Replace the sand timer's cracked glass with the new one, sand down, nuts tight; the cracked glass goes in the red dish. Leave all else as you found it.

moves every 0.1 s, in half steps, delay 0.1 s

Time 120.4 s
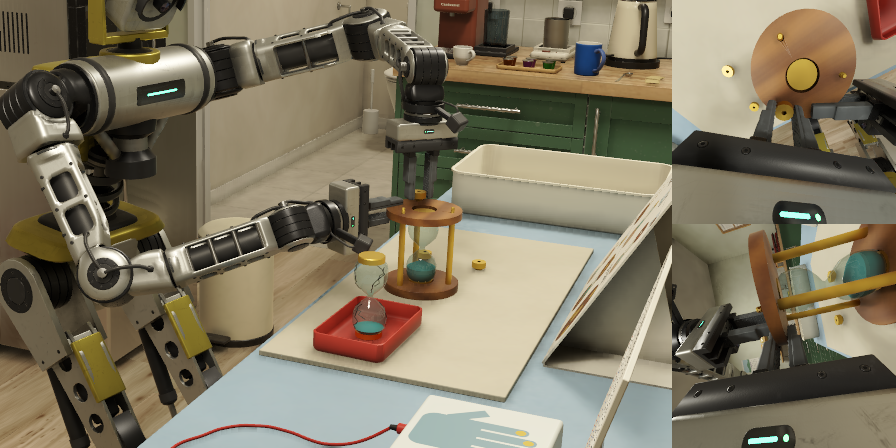C517 R530628696579500562500600500012e417647653 L538625700500600500404500472023e518568770

L499502499499616501500
L499502499499614501500e503508503
L499502499500616500500
L499502499500616500500
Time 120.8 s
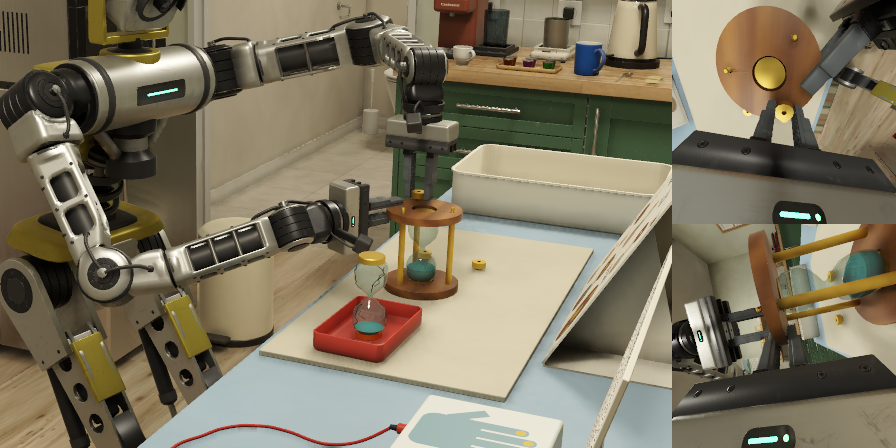C517 R530628696579500562500600500012e417647653 L538625700501600500417501555023e519570770

L499502499500614503500
L499502499501614501500
L499502499500616500500e501506499
L499502499500616500500
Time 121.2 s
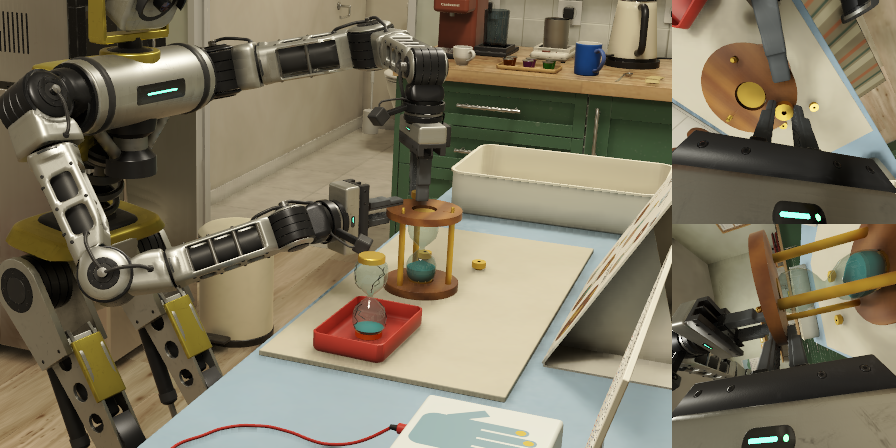C517 R530628696579500562500600500012e417647653 L538625700501600500488500599023e519572770

L499502499500614500500
L500502500500614500500
L500502500500608500500
L500502500500568500500e500498497
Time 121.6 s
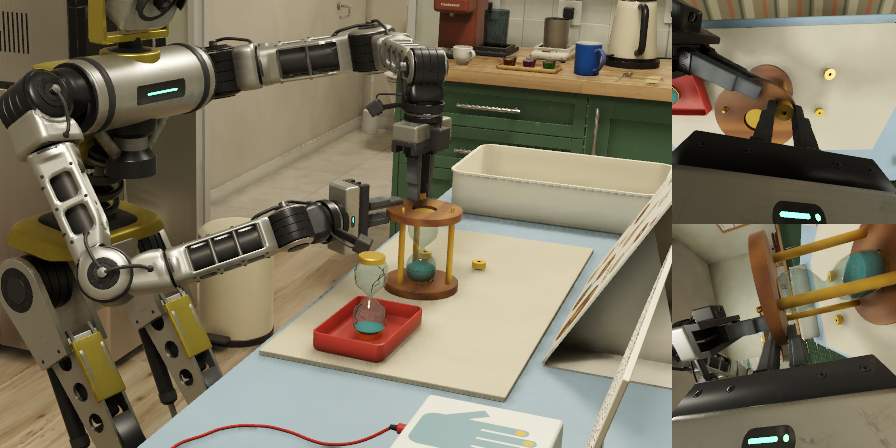C517 R530628696579500562500600500012e417647653 L538625700501600500568500573023e520574770

hold
hold
L500502500500500500500
L500502500500500500511
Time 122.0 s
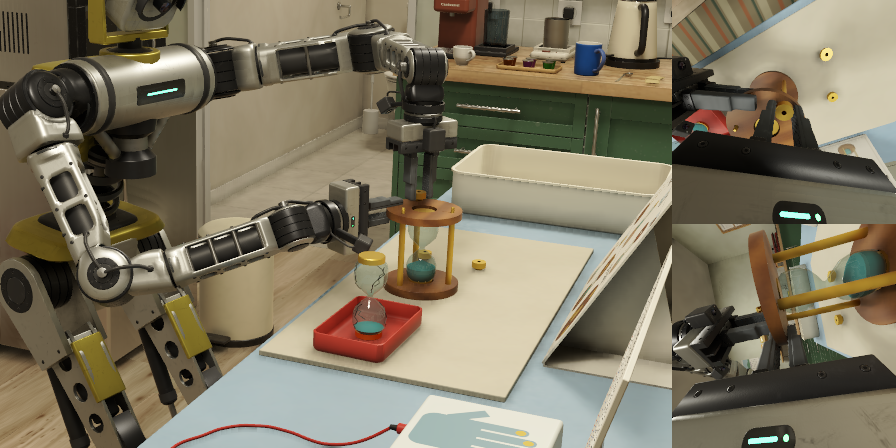C517 R530628696579500562500600500012e417647653 L538625700500600500587500550023e519574770

hold
hold
hold
L500498500500492500500
